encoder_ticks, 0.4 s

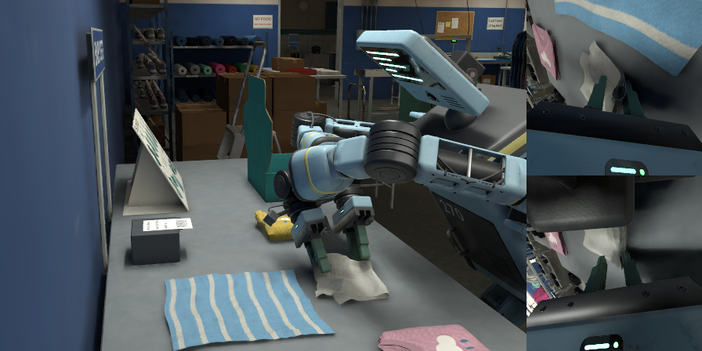R joints 130 31 -101 127 84 -40 89, 388 40 43, 2 65 -76, 16 -75 -64, 26. L joints 142 -7 -122 76 -65 105 75, 483 59 27, -15 64 -76, 0 -76 -65, 26. Torso joints 306. Base. Camera 854 1127 515, -21 -95 -24, -98 22 0
3532,2405,900,3488,3005,1590,3063,26,3660,1965,664,2907,1303,3239,2898,26,306,0,0,2048

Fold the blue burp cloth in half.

3559,2439,914,3508,3054,1557,3039,26,3672,1950,689,2884,1314,3246,2895,26,306,0,0,2048
